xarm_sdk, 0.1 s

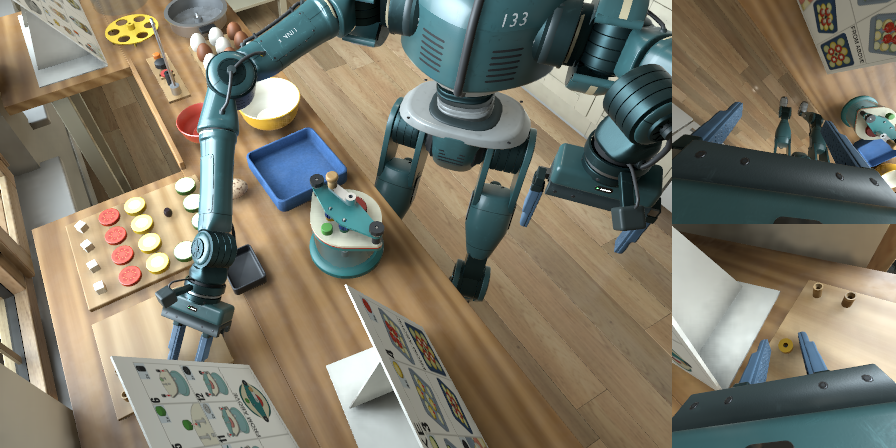R 729 -299 29, 75 0 -66, 0 -100 1, 40. L 448 219 326, 0 0 -100, 0 -100 0, 110. Base. Camera 921 92 869, -54 -25 -80, -38 92 -3
right.set_servo_cartesian([728.7, -298.6, 29.5, 179.4, -48.7, 0.5])
right.set_gripper_position(306)
left.set_servo_cartesian([448.1, 219.2, 326.3, -179.8, 0.2, 0.1])
left.set_gripper_position(850)
base.move(0.0, 0.0, 0.0)

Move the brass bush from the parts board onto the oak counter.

right.set_servo_cartesian([732.8, -298.9, 23.5, 179.2, -48.8, 0.6])
left.set_servo_cartesian([448.0, 219.2, 326.4, -179.8, 0.2, 0.1])
